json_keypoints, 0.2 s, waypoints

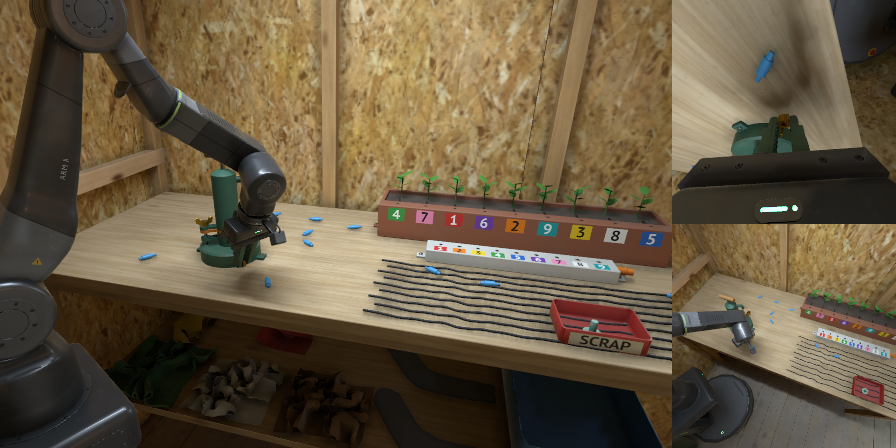R 486 7 907, 0 41 -91, -100 1 0, 16. Base. Camera -8 -716 1341, 69 62 -38, 67 -74 0
{"arm": {"points": [485.6, -42.7, 1016.6, 503.8, 6.6, 907.2, 468.1, 6.8, 907.2]}, "base": [0.0, 0.0, 0.000]}

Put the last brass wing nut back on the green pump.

{"arm": {"points": [519.2, -23.5, 1060.3, 528.8, 25.0, 950.5, 508.8, 24.9, 950.6]}}
